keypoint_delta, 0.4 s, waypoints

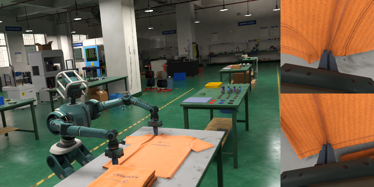R -215 697 1506, 0 100 0, 88 0 -47, 3. L 70 697 2066, 0 100 0, -89 0 46, 3. Base. Camera 1512, -1 16 99, 100 9 0

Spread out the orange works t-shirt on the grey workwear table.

R500502499503500497495500502 L501499498495500504503500500 B500500500
